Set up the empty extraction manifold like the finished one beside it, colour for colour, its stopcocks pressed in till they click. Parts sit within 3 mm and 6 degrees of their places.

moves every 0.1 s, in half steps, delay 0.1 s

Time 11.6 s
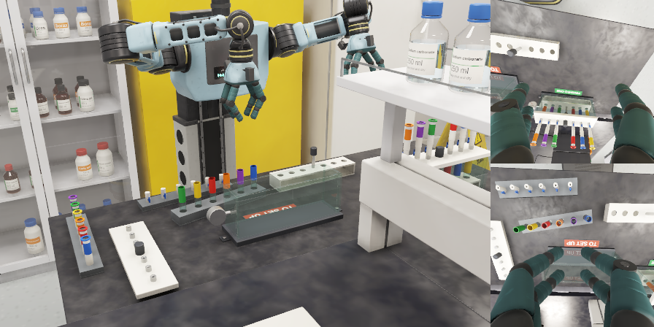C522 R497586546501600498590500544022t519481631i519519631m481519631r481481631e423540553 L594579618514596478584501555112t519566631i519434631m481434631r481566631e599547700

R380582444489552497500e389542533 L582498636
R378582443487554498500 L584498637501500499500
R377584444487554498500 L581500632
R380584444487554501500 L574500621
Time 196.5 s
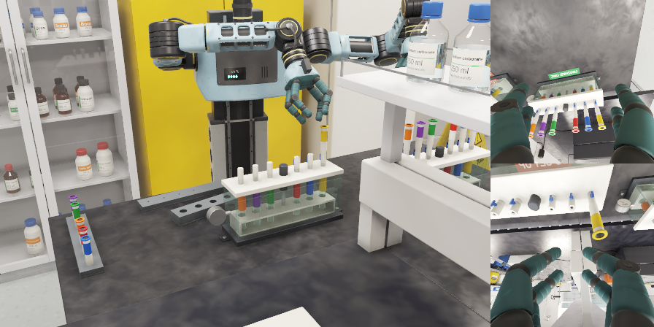C522 R538582526523577440594499535028t519478631i519522631m481522631r481479631e448541562 L625580594505597474598500519112t519566631i519434631m481434631r481566631e622567672

R347546438504506502500
R347546438504506502500e376528518
R347546438504508502500
R346546440
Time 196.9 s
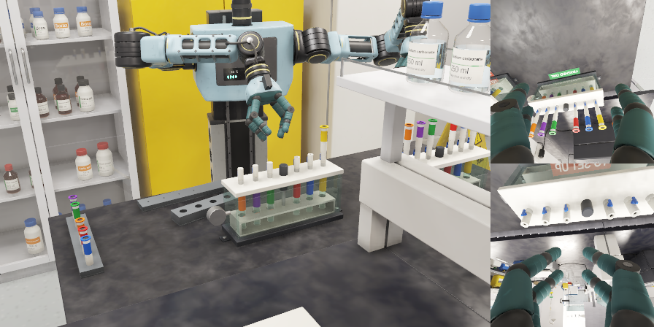C522 R514589515522578441595498532028t519478631i519522631m481522631r481479631e427546562 L625579594505597474598500519112t519566631i519434631m481434631r481566631e622567672

R346546440501508501500
R346548440501508501500
R347546438503508500500e415524547
R347546438503508500500e430518545
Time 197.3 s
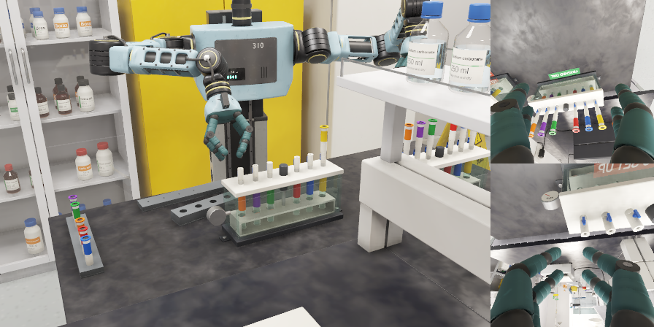C522 R489596505519579442596498529028t519478631i519522631m481522631r481479631e408551568 L625579594505597474598500519112t519566631i519434631m481434631r481566631e622567672

R346544437503508500500
R346546437501508501500
R346546437503508503500
R347546438
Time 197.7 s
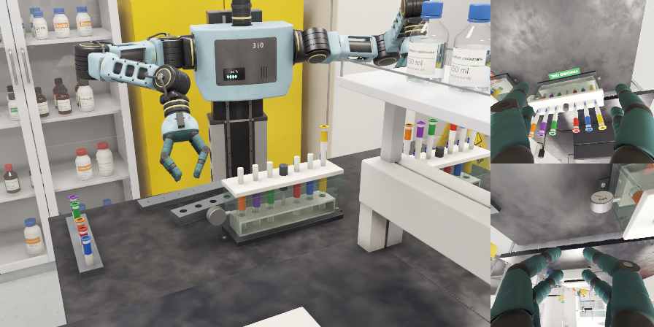C522 R464604494517580442597497525028t519478631i519522631m481522631r481479631e397555575 L625579594505597474598500519112t519566631i519434631m481434631r481566631e622567672

R347544438503506500500
R347544438503506500500
R347544438501508501500
R353542441e505512493
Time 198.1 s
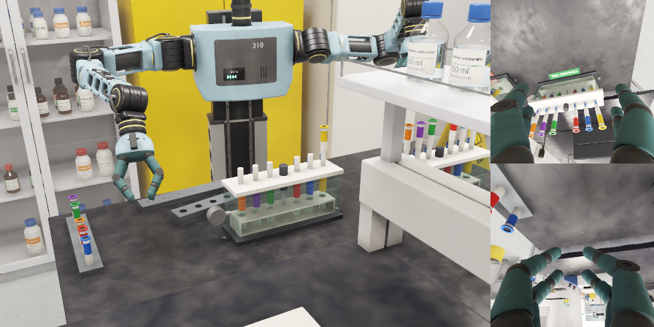C522 R440612483515581444598497522028t519478631i519522631m481522631r481479631e392558580 L625579594505597474598500519112t519566631i519434631m481434631r481566631e622567672

R365542446500506500500e513516488
R396540459500506500500
R431536474
R464524487
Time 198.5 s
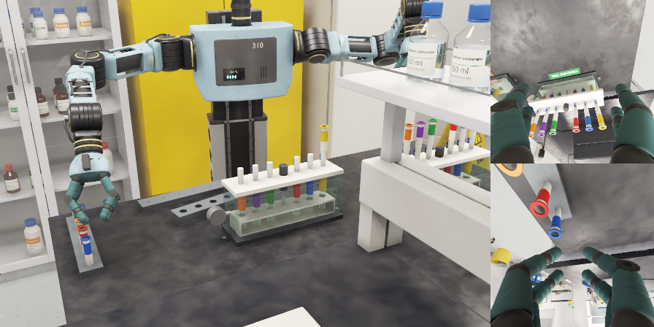C522 R417619474513582444598497519028t519478631i519522631m481522631r481479631e394561578 L625579594505597474598500519112t519566631i519434631m481434631r481566631e622567672

R485512495
hold
hold
hold
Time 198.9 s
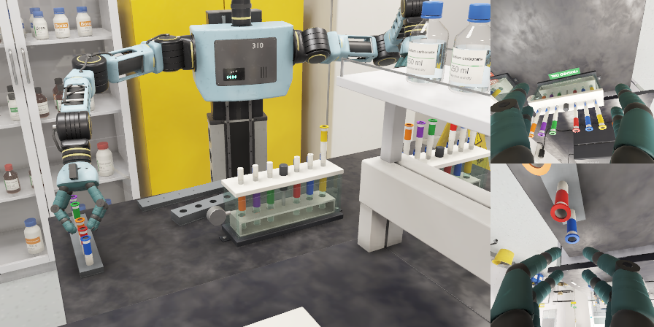C522 R413623472512582444598497518028t519478631i519522631m481522631r481479631e395563577 L625579594505597474598500519112t519566631i519434631m481434631r481566631e622567672

hold
hold
R501498501
R504498502
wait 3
